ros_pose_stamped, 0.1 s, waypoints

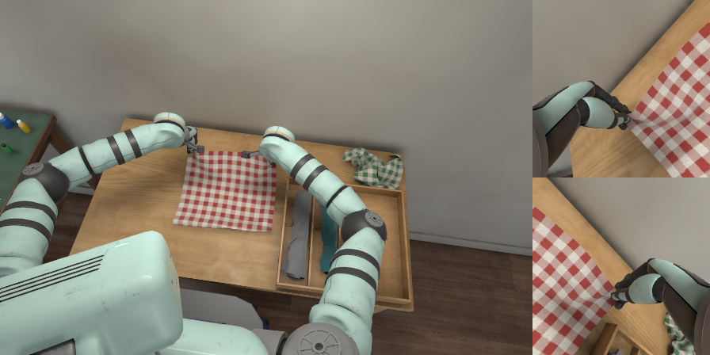R 578 -113 99, -18 0 -98, 98 0 -18, 0, tips 14 41 104, 18 46 107, 4 31 100. L 578 129 100, -17 0 -99, -99 0 17, 0, tips 13 -42 103, 19 -44 106, 4 -35 103. Base. Camera 52 -138 985, 47 3 -88, 14 -99 3
right_pose: {position: {x: 0.5777, y: -0.1131, z: 0.0993}, orientation: {x: -0.705, y: -0.704, z: 0.062, w: 0.063}}
right_gripper: {position: 0.0000}
right_thumb: {thumb_x: 0.0137, thumb_y: 0.0411, thumb_z: 0.1042}
right_index: {index_x: 0.0185, index_y: 0.0462, index_z: 0.1067}
right_middle: {middle_x: 0.0042, middle_y: 0.0306, middle_z: 0.1004}
left_pose: {position: {x: 0.5776, y: 0.1293, z: 0.0996}, orientation: {x: 0.703, y: -0.706, z: -0.060, w: 0.059}}
left_gripper: {position: 0.0000}
left_thumb: {thumb_x: 0.0126, thumb_y: -0.0424, thumb_z: 0.1031}
left_index: {index_x: 0.0190, index_y: -0.0444, index_z: 0.1062}
left_middle: {middle_x: 0.0035, middle_y: -0.0349, middle_z: 0.1026}
base: {forward: 0.0000, left: 0.0000, turn_left: 0.000}

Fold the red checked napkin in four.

right_pose: {position: {x: 0.5803, y: -0.1139, z: 0.1048}, orientation: {x: -0.705, y: -0.704, z: 0.063, w: 0.063}}
right_gripper: {position: 0.0007}
right_thumb: {thumb_x: 0.0171, thumb_y: 0.0698, thumb_z: 0.0877}
right_index: {index_x: 0.0144, index_y: 0.0207, index_z: 0.0939}
right_middle: {middle_x: 0.0045, middle_y: 0.0291, middle_z: 0.0990}
left_pose: {position: {x: 0.5809, y: 0.1310, z: 0.1038}, orientation: {x: 0.703, y: -0.706, z: -0.060, w: 0.059}}
left_thumb: {thumb_x: 0.0164, thumb_y: -0.0671, thumb_z: 0.0887}
left_index: {index_x: 0.0151, index_y: -0.0218, index_z: 0.0947}
left_middle: {middle_x: 0.0042, middle_y: -0.0298, middle_z: 0.0998}
